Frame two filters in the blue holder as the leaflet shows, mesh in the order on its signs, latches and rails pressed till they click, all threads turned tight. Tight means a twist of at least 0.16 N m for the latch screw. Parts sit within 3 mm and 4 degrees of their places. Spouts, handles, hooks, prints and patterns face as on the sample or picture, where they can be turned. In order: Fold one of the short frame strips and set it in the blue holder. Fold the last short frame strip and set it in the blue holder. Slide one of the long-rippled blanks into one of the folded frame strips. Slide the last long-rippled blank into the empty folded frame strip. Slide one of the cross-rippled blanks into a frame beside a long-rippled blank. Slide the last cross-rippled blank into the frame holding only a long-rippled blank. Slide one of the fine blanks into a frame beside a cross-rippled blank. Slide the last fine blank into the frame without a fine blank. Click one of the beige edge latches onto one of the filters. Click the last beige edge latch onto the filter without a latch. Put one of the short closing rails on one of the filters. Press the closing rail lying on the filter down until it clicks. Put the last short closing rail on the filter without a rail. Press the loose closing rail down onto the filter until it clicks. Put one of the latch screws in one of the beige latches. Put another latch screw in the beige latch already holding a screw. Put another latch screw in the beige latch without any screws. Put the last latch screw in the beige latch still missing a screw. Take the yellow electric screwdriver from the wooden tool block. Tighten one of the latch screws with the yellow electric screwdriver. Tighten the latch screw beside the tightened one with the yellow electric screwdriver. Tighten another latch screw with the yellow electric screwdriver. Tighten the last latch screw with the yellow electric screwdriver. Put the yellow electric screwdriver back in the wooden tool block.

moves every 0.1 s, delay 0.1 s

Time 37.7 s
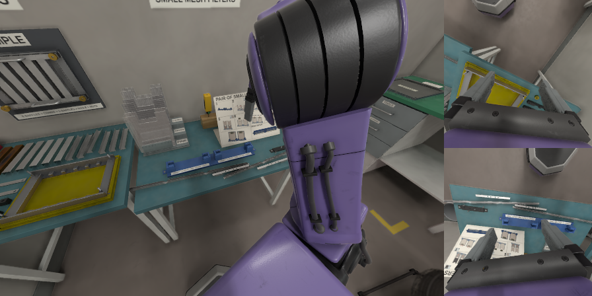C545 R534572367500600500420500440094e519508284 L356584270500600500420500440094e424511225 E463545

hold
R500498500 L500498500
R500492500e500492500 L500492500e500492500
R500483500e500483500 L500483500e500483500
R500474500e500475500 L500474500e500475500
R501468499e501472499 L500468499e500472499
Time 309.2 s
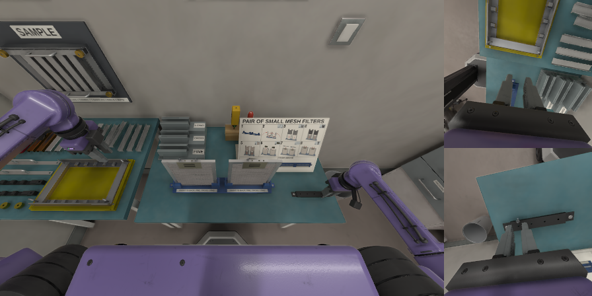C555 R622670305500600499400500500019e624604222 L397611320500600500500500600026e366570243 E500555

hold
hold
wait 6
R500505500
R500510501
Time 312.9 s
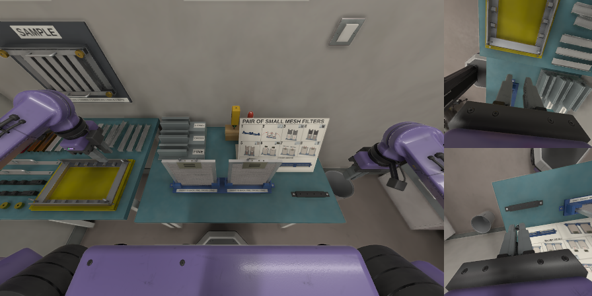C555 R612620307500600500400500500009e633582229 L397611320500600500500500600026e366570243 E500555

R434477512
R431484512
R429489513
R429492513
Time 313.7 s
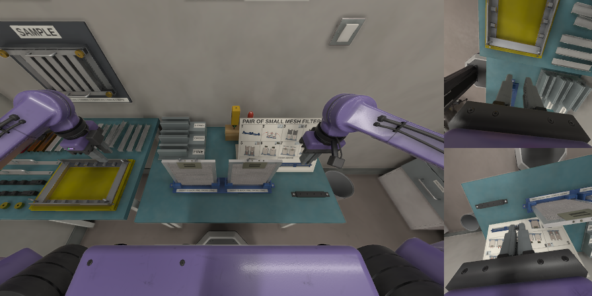C555 R569610315501600500400501500008e630556258 L397611320500600500500500600026e366570243 E500555

R430499513e459467553
R434503512e457475549
R452505509
R474504505
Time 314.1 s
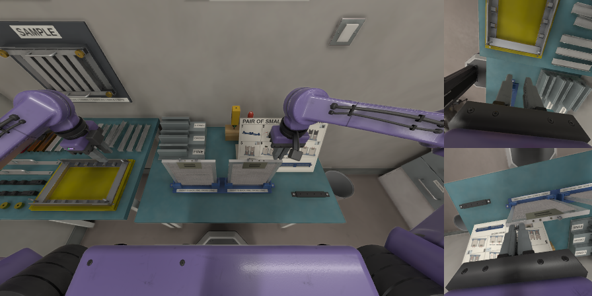C555 R544609319501600499400501500008e614542279 L397611320500600500500500600026e366570243 E500555

R492505502
R499506500
R501508500
R500508501
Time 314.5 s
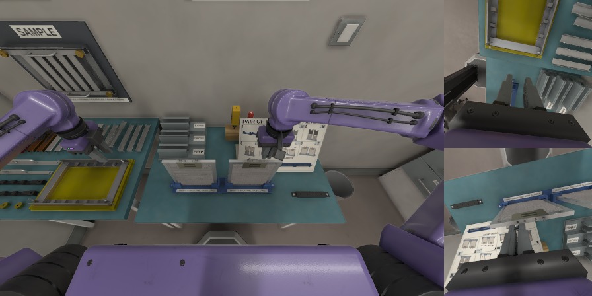C555 R539611320500600500400500500008e612542281 L397611320500600500500500600026e366570243 E500555

R500506501
hold
hold
hold
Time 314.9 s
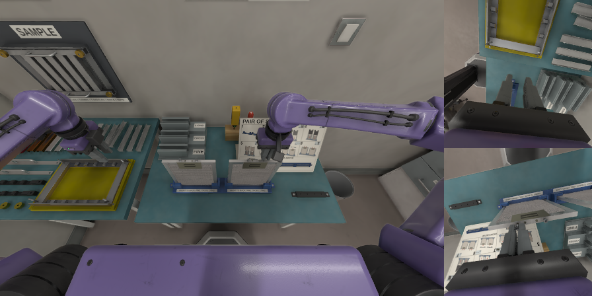C555 R540613320500600500400500500008e612543281 L397611320500600500500500600026e366570243 E500555

R500500500
hold
R499501500
R500504500
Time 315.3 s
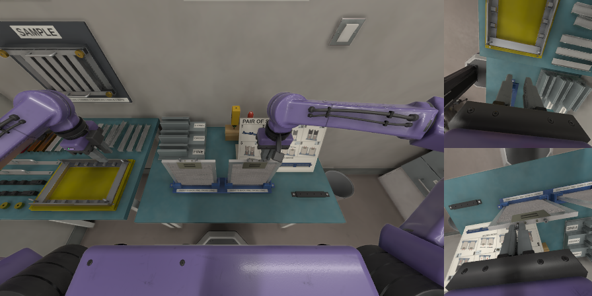C555 R539613320500600500400500500008e612543281 L397611320500600500500500600026e366570243 E500555

R500506500
R500507500
R500506500
R500506500
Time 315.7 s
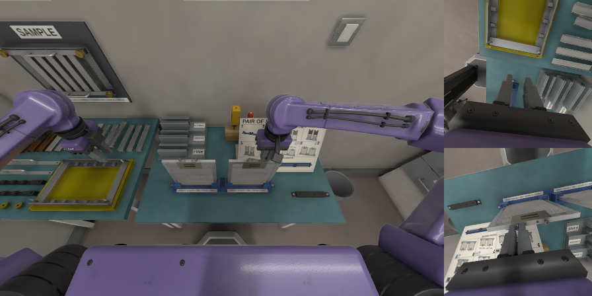C555 R539615320500600500400500500008e612543282 L397611320500600500500500600026e366570243 E500555

R500505500
hold
hold
hold
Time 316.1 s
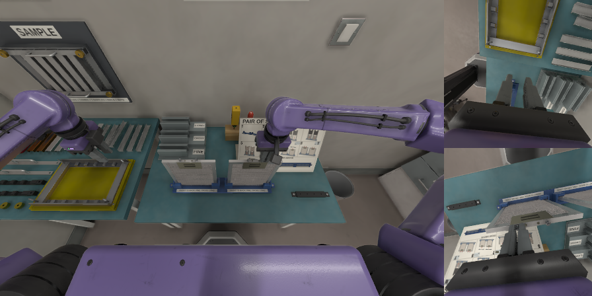C555 R539616320500600500400500500008e612544282 L397611320500600500500500600026e366570243 E500555

R500500500500500500510
R501500500500500500507
hold
hold
hold
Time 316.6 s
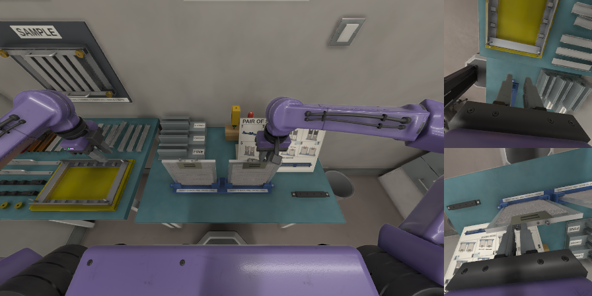C555 R539616320500600500400500500015e612544282 L397611320500600500500500600026e366570243 E500555

hold
R500490500
R500482499e501496496
R499482499
hold
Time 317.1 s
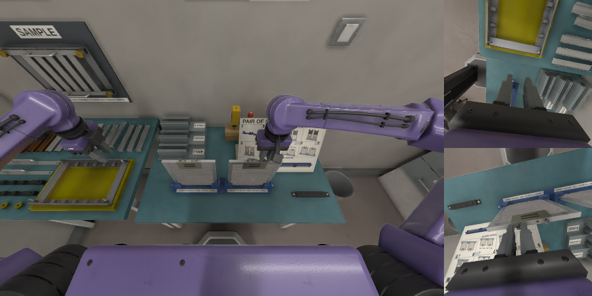C555 R539613320500600500400500500015e612543281 L397611320500600500500500600026e366570243 E500555

hold
hold
hold
B504500500
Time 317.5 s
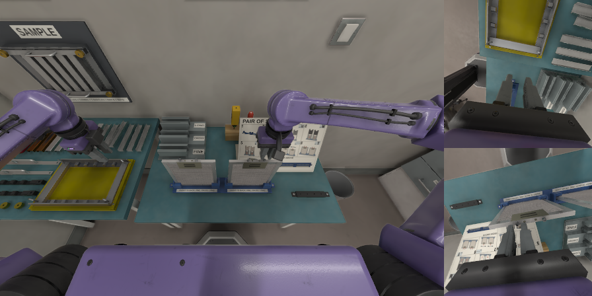C555 R539611320500600500400500500015e612542281 L397611320500600500500500600026e366570243 E500555

R501500500 B516500500
B531500500
B545500500
B553500499
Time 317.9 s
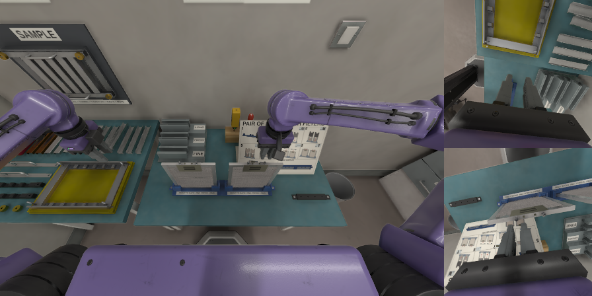C555 R539611321500600501400500500015e612542285 L397610321500600501500499600026e366570248 E500555

R500502504 B554500499
B547500499
B535500500
B519500500
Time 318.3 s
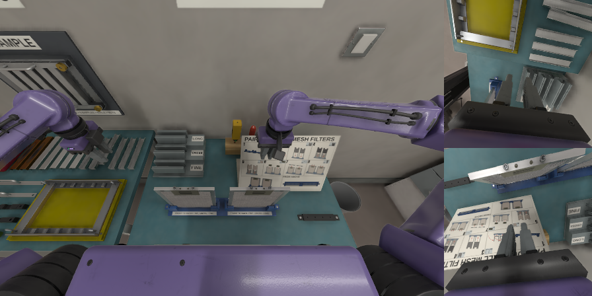C555 R539612320500600499400500500015e612542279 L397611319500600499500501600026e366570242 E500555

hold
hold
hold
hold
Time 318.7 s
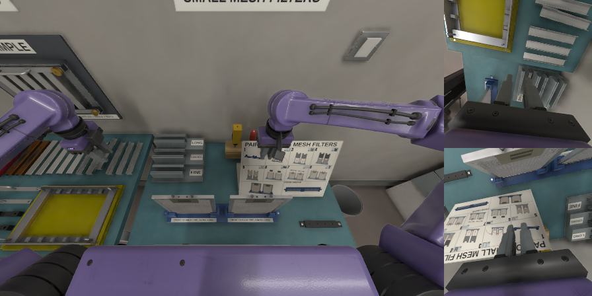C555 R539611320500600500400500500015e612542281 L397611320500600500500500600026e366570244 E500555

hold
R492498520500500500540
R484495536500500500540
R476496551500500500538e464498532
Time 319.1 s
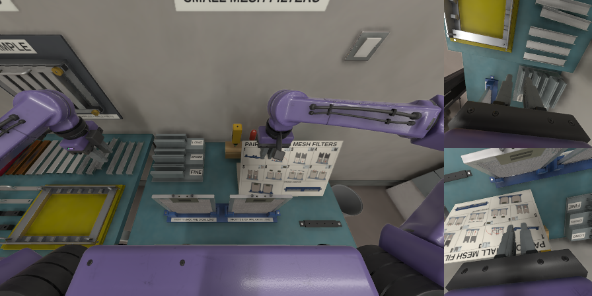C555 R539611321500600500400500500026e611542281 L397611320500600500500500600026e366570243 E500555

R473500557e461503534
R473504559e458508534
R474506559e457510531
R475507558e455513529
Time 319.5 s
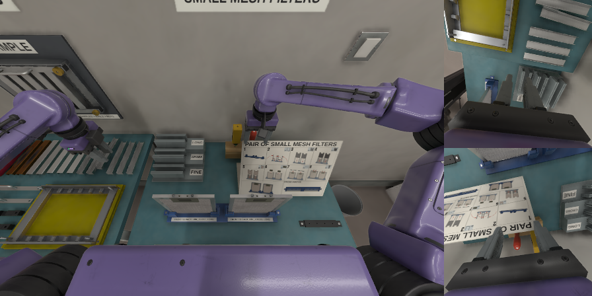C555 R530611342500600499400500500064e595543295 L397611320500600500500500600026e366570243 E500555

R474508558e451516528
R474512557e449520526
R476517553e450524522
R483520537e464522515
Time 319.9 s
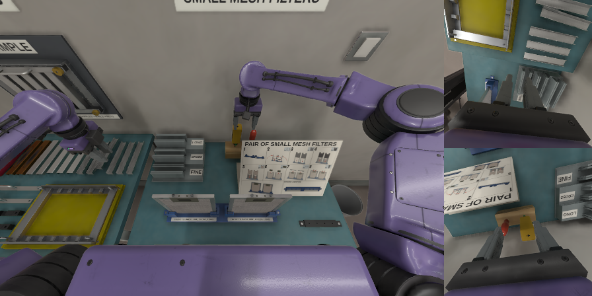C555 R522613359500600499400500500064e582547302 L397611320500600500500500600026e366570243 E500555

R491521520
R497515506
hold
R501502500
